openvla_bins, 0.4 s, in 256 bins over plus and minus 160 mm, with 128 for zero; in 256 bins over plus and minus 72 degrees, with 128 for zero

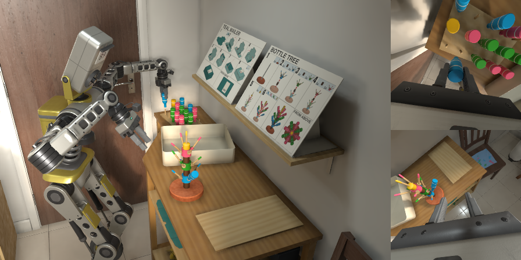R -187 49 1325, 59 74 31, -13 47 -87, 43. L -197 -216 2265, 4 89 46, 62 33 -71, 31. Base. Camera 1047, 1 -88 -47

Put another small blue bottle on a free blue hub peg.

128 128 128 128 128 128 101 135 146 51 124 141 128 62 128 128 128
